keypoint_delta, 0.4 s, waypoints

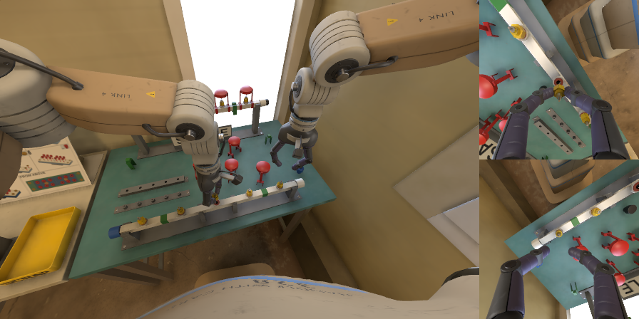R 144 375 307, -1 100 -1, -95 0 30, 30, tips 0 -23 146, 0 23 146. L -76 447 242, 0 100 0, -29 0 -96, 12, tips 0 15 146, 0 -14 146. Base. Camera 587, 0 75 66, 100 0 0

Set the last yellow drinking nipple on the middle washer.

R500500500505500499496500501i500500500 L499500501503501512496501488t500488495i500519491 B500500500
